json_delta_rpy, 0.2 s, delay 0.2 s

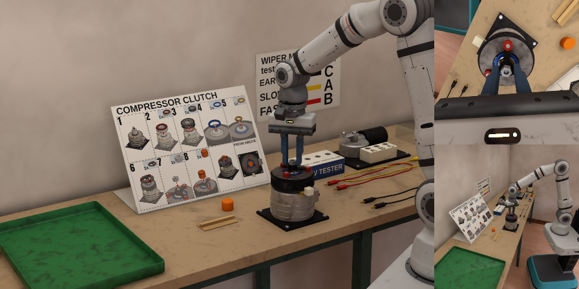R 498 -101 158, 0 1 -100, 96 28 0, 24. Base. Camera -374 1388 781, 57 -76 -32, -81 -59 -3

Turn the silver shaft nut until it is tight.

{"arm": {"rotation": {"roll": 0.1, "pitch": 0.0, "yaw": 24.0}}}
